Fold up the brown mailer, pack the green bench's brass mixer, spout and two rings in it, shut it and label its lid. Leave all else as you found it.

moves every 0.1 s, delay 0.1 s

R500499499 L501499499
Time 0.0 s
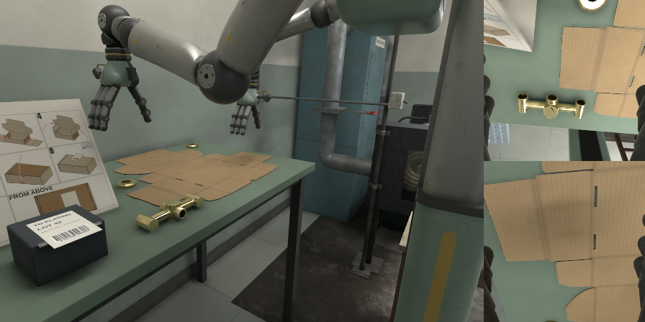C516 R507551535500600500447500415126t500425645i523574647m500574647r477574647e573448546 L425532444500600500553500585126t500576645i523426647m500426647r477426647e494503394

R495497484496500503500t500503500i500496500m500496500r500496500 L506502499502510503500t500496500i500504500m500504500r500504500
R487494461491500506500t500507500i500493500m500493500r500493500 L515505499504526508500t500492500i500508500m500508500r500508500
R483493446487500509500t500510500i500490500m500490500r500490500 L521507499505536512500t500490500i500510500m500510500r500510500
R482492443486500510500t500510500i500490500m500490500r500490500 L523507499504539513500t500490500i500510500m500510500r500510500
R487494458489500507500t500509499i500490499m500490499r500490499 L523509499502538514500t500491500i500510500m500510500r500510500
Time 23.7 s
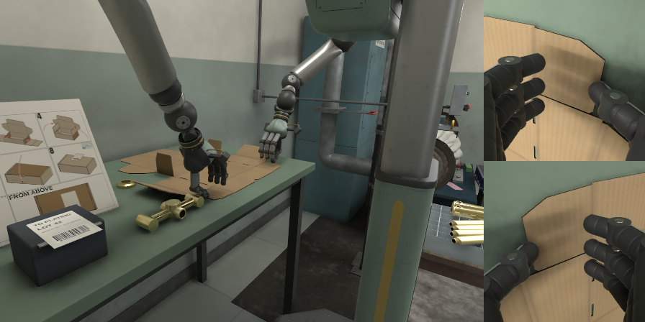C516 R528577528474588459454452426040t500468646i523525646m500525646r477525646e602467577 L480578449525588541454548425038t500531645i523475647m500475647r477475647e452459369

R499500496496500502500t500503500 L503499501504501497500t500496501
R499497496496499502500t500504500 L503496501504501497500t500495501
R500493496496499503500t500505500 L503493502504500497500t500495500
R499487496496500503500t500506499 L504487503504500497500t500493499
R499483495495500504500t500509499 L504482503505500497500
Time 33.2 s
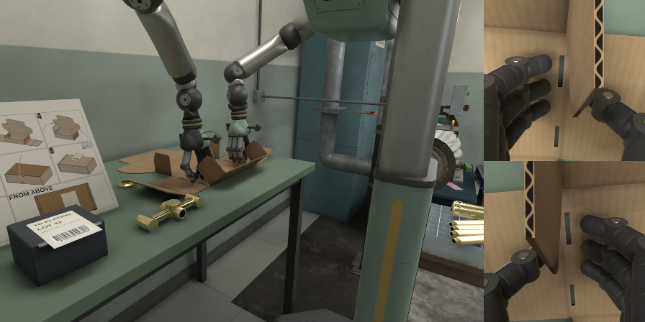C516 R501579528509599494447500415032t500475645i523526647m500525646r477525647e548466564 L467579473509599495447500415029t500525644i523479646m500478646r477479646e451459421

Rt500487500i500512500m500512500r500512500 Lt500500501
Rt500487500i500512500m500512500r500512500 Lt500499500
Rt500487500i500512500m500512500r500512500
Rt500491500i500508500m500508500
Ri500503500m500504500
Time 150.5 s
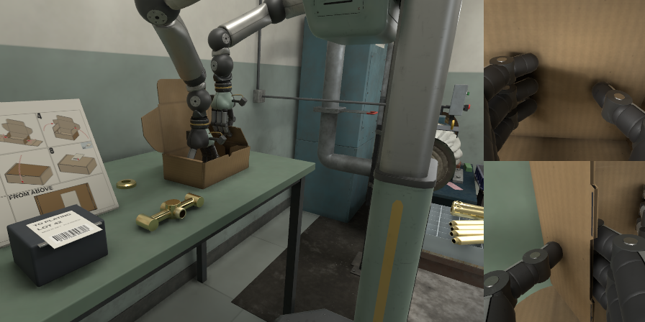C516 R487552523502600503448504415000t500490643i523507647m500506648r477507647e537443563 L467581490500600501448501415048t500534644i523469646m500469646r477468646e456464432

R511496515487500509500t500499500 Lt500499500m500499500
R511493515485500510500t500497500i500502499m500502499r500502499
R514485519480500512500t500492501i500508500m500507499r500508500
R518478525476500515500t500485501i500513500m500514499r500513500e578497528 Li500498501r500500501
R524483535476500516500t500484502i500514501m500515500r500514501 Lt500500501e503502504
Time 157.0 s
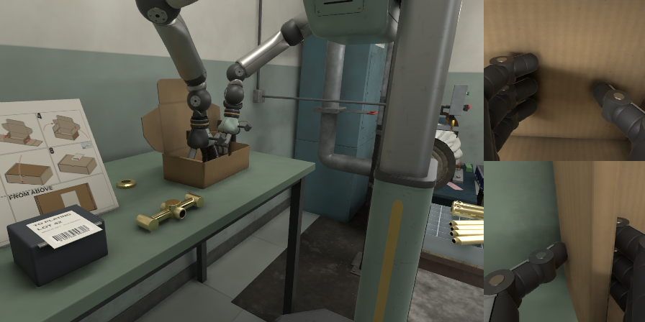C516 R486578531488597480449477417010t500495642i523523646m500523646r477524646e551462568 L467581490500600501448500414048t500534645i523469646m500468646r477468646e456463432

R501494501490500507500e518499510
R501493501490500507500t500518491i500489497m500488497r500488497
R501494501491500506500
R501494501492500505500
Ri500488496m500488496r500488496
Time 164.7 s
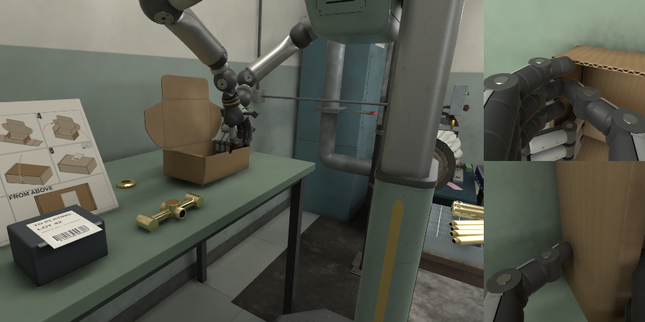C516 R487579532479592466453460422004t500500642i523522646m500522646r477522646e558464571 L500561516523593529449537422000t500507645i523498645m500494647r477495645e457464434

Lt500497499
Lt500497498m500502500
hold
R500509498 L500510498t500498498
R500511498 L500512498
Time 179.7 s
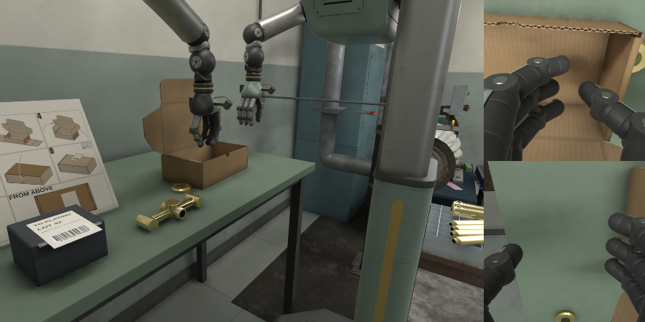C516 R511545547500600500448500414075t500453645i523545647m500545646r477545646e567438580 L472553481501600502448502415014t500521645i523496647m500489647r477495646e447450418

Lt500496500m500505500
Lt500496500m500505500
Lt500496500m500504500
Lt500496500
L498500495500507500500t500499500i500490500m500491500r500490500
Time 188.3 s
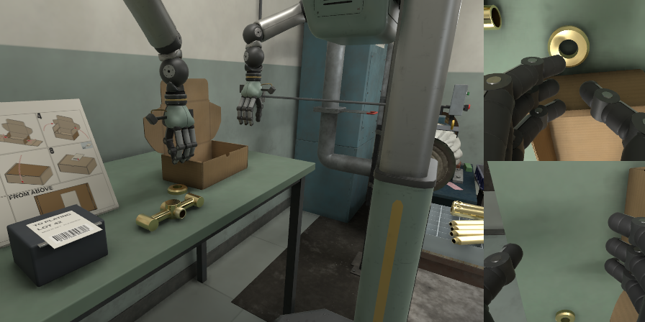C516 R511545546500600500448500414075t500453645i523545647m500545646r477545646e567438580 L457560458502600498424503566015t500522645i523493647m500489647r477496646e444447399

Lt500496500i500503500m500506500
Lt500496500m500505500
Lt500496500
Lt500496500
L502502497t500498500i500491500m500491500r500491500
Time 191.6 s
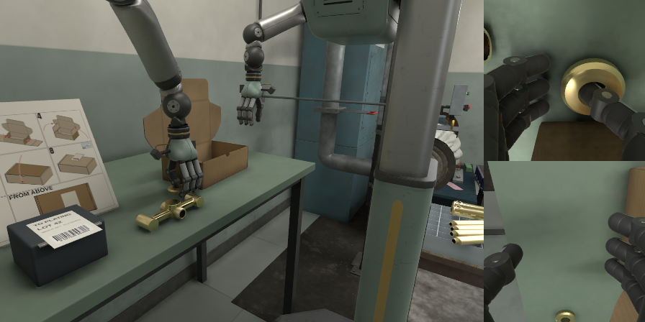C516 R511545547500600500448500414075t500453645i523545647m500545646r477545646e567438580 L459581452503600498421503562024t500522645i523480647m500480647r477480646e447460399

Lt500495500i500505500m500506500r500505500
Lt500494500i500505500m500506500r500505500
Lt500494500i500505500m500506500r500505500
Lt500494500i500505500m500506500r500505500
Lt500499499i500505500m500501499r500505500
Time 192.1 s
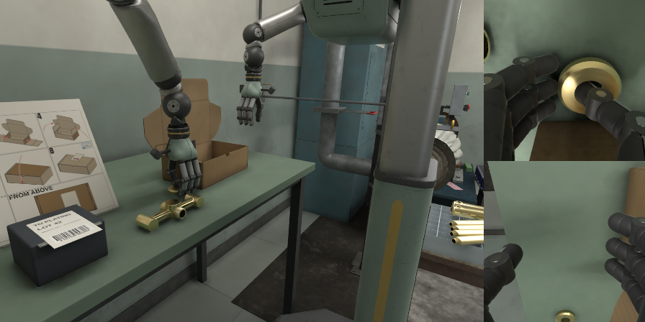C516 R511545547500600500448500414075t500453645i523545647m500545646r477545646e567438580 L459581452503600498421503562012t500518646i523487647m500487648r477488647e447460398

Li500505500r500505500
Li500505500r500505500
Li500505500r500505500
Lt500493498i500502499m500504499r500502499
Lt500487495i500504497m500507497r500503497
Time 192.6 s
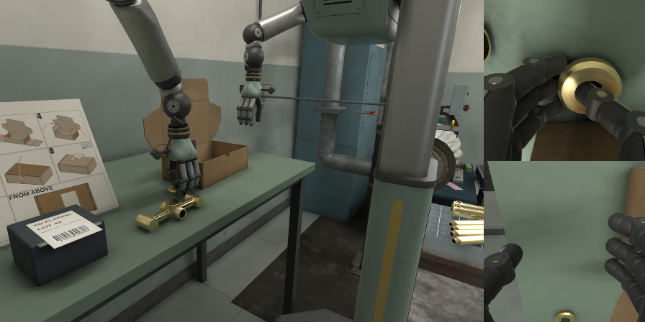C516 R511545547500600500448500414075t500453645i523545647m500545646r477545646e567438580 L459581452503600498421503562013t500518645i523494647m500487647r477494647e447460398

Lt500483493i500505496m500510496r500505496
Lt500485494m500511496
hold
Lt500487495i500503499m500512496r500504499
hold
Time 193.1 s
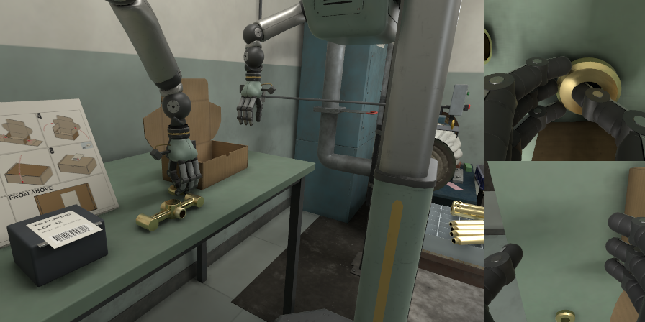C516 R511545547500600500448500414075t500453645i523545647m500545646r477545646e567438580 L459581452503600498421504562009t500514644i523496644m500487647r477496645e447460399

hold
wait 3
L500497499
L500493499
L501488500i500504499m500513495
L501487500
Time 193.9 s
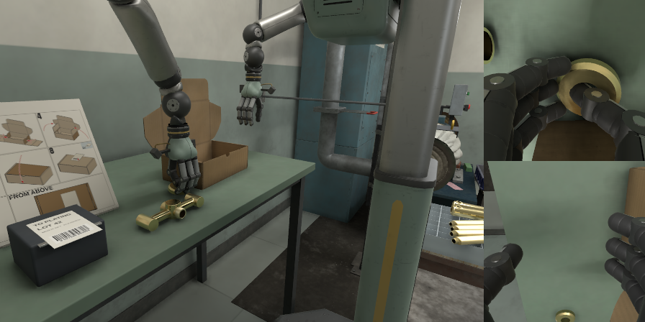C516 R511545547500600500448500414075t500453645i523545647m500545646r477545646e567438580 L459579452503600498422504562004t500511643i523497645m500490646r477497645e446459398

L500491499m500506498
Lt500494498i500502500m500505499r500502500
Lt500506504i500496503m500498502r500496503
Lt500503504i500496503m500502501r500496503
Lt500501503m500504500
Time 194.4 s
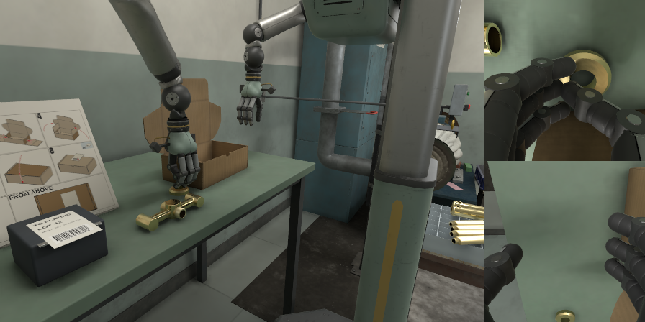C516 R511545546500600500448500414075t500453645i523545647m500545646r477545646e567438580 L459576452503600498421504562000t500508643i523498645m500492647r477498645e446457397

Lt500498501m500504500
L500499500t500503500i500493500m500496500r500493500
L499499501t500507500i500489500m500492499r500489500
L499499502500501500500t500511500i500487500m500491499r500487500
L499499501t500512500i500487500m500488500r500487500
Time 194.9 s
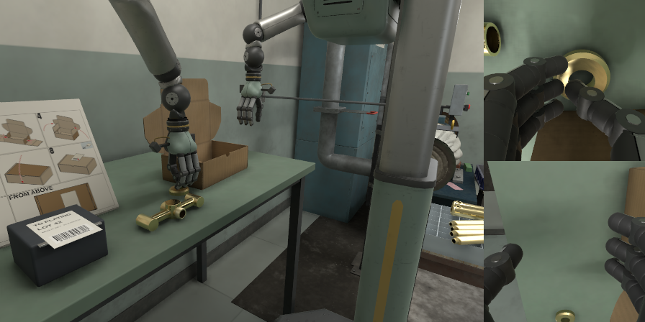C516 R511545546500600500448500414075t500453645i523545647m500545646r477545646e567438580 L459576452503600498422504562006t500512645i523489646m500489646r477489646e446457398

L498499501500501500500t500513500i500488500m500487500r500488500
L498499501500501500500t500513500i500488500m500487500r500488500
L498499501500501500500t500513500i500488500m500487500r500488500
L498498501500501501500t500512500i500488500m500488500r500488500e500498506
L498498501500502501500t500512500i500488500m500488500r500488500e500498506
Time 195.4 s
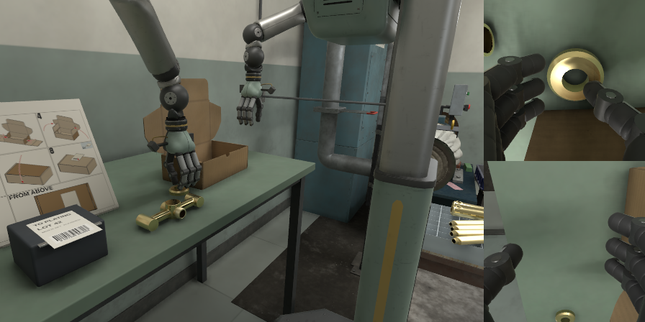C516 R511545546500600500448500414075t500453645i523545647m500545646r477545646e567438580 L457576453503600498423504564041t500530645i523471647m500471647r477471646e446457399

L499499502t500511500i500489500m500489500r500489500e500499506
L499499501500501500500
L498498501
L498499501500501500500
hold
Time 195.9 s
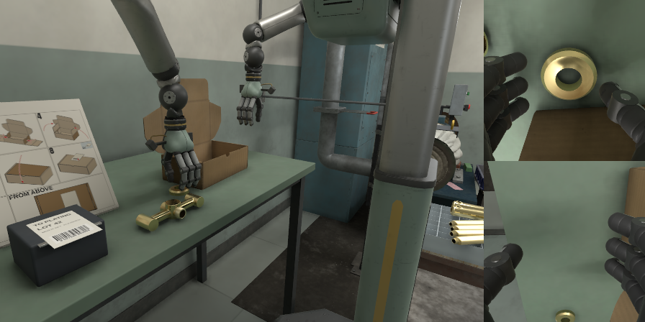C516 R511545547500600500448500414075t500453645i523545647m500545646r477545646e567438580 L456576454503600497424504565065t500542645i523459647m500459647r477459646e446456400

hold
hold
L501507498
L501514498
L500514499
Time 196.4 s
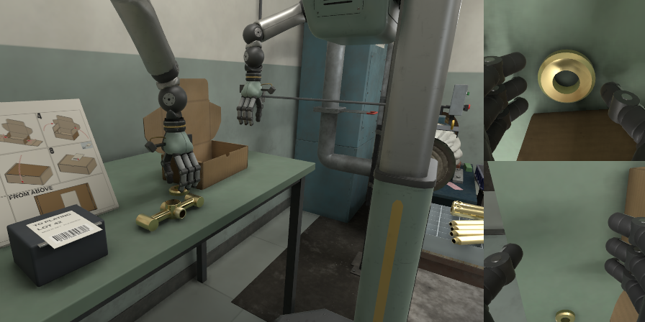C516 R511545546500600500448500414075t500453645i523545647m500545646r477545646e567438580 L456579454503600497425504566066t500542645i523459647m500459646r477459646e446458401

L500511499
hold
L502504498t500502500
Lt500502500
Lt500503500
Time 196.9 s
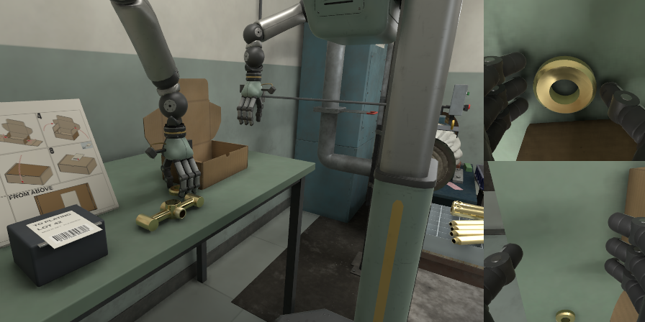C516 R511545546500600500448500414075t500453645i523545647m500545646r477545646e567438580 L456581454502600498425502566065t500542645i523459647m500459646r477459646e447459401

Lt500501500i500510500m500509500r500508500
Lt500491500i500511500m500510500r500511500
Lt500486500i500511500r500511500
Li500510500m500505500r500510500
Lt500488500i500509500r500509500
Lm500506500r500507500
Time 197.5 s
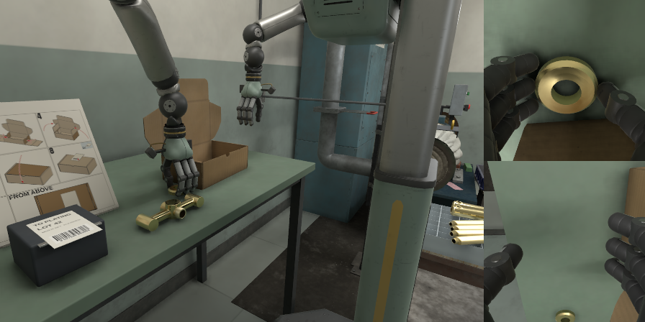C516 R511545547500600500448500414075t500453645i523545647m500545646r477545646e567438580 L455581455501600499424502566053t500537645i523472647m500466647r477472647e447459401

Lt500491500m500509499r500505500
Lm500511499r500508500
Li500503500m500512498r500510499
Lm500513497r500511498
Li500501500m500512497r500511497
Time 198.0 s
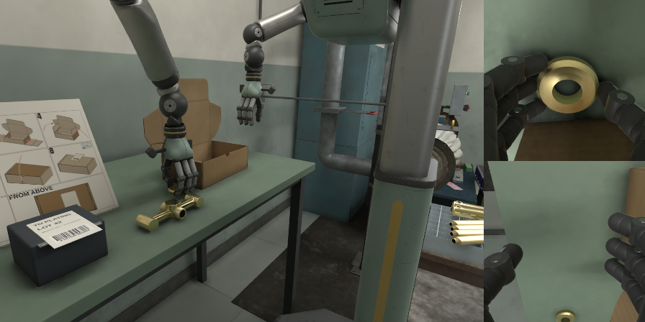C516 R511545547500600500448500414075t500453645i523545647m500545646r477545646e567438580 L456581455501600499425502566051t500539646i523478647m500470647r477477647e447459401

Lm500511497
Li500499499m500510497r500508496
L502503497
L502501497
L502499498
L501496498i500500501m500498501r500497502
L501494498m500495502r500495503
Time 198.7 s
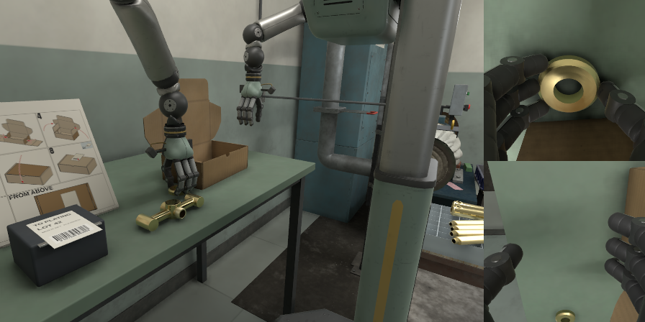C516 R511545547500600500448500414075t500453645i523545647m500545646r477545646e567438580 L456581454502600498425503566049t500538646i523477646m500471646r477480645e446459401

L501492498t500489499m500494502r500494502
L501491499t500491500r500496502
L500493500i500502499m500501500r500501500
Lt500496500m500503499r500503499
Lr500504498
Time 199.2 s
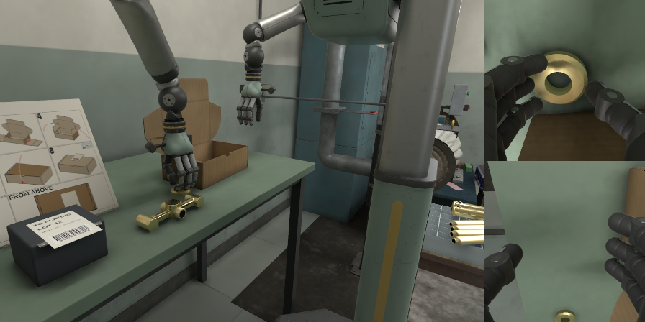C516 R511545546500600500448500414075t500453645i523545647m500545646r477545646e567438580 L456577454503600497425504566043t500527646i523477647m500466648r477474648e446457400

L501500499
Li500499500
Lm500501500
hold
L501500499
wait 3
L501499499t500504499i500495500m500504500r500496500
L502499498t500507499i500492500m500500499r500492500
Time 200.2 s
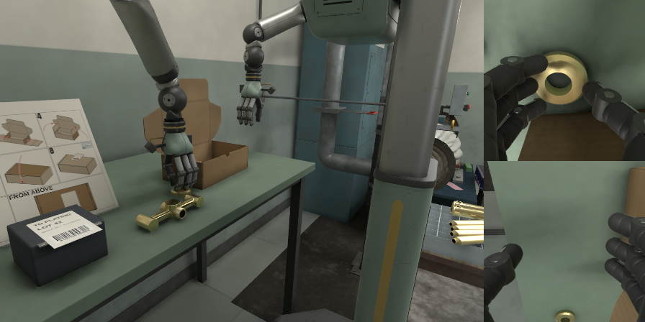C516 R511545547500600500448500414075t500453645i523545647m500545646r477545646e567438580 L456578454503600497425504566039t500525646i523477646m500469647r477477647e446457400

L502498498501500501500t500510500i500489500m500496500r500489500
L503498498t500512500i500489500m500491500r500488500
Lt500512500i500488500m500489500r500488500
L502499498501500500500t500510500i500491500m500491500r500491500
L502499498501500501500i500494500
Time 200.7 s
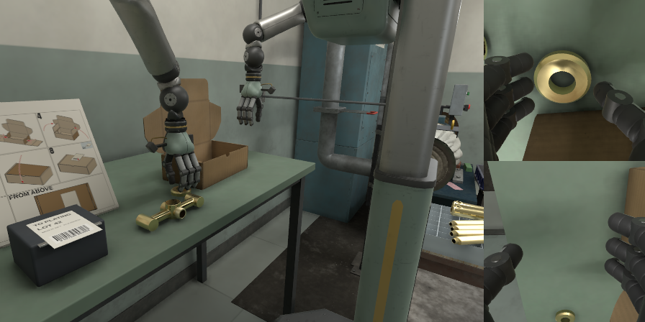C516 R511545546500600500448500414075t500453645i523545647m500545646r477545646e567438580 L457577453502600498425503566060t500539645i523462647m500461647r477462647e446457398

L503499498
L503499498
L502499498501500501500
L501503499
L501508499
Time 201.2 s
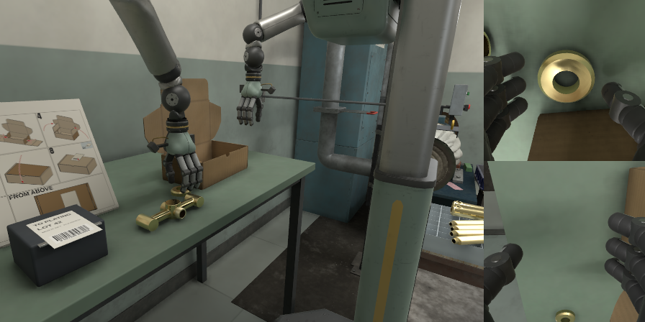C516 R511545547500600500448500414075t500453645i523545647m500545646r477545646e567438580 L458577453500600500425500566068t500543645i523458646m500458647r477458647e446457397

L501509499
L501508499
L501506500
L501504500
hold
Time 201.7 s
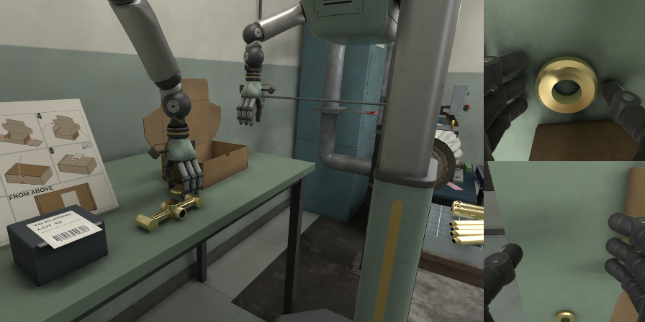C516 R511545547500600500448500414075t500453645i523545647m500545646r477545646e567438580 L458581453500600500425500566068t500543645i523458646m500458647r477458647e447460398

L501501499t500501500
Lr500499500
hold
Lt500499500i500502500m500502500r500502500
Lt500495500i500505500m500505500r500505500
hold
Li500505500m500505500r500505500
